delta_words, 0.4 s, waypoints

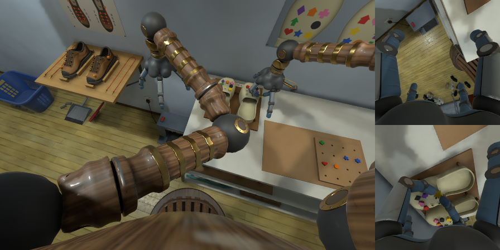R 403 721 582, 0 100 -1, -100 -1 -5, 20, tips 0 -19 163, 137 0 165, 0 20 163, -136 0 165. L -109 593 535, 0 100 0, 100 0 -4, 195, tips 0 110 179, 110 0 179, 0 -110 179, -110 0 179. Base. Camera 851, 0 88 48, 100 0 0

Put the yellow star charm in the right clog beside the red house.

R left 45 down 4 away 66 tipaway 0 close 4t500501499i500500500m500498499r500500500 L right 0 B500500500
